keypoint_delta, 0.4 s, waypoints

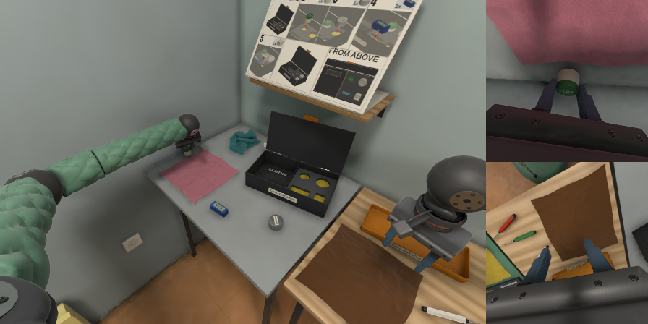R 344 462 254, 0 100 0, -57 0 82, 59. L -268 636 878, -25 87 43, -87 0 -49, 35. Base. Head 20 39. Camera 676, 0 63 77, 100 0 0

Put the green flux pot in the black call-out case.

R500500500500500499500500499 L541454479517499514503499497 B500500500 E500499
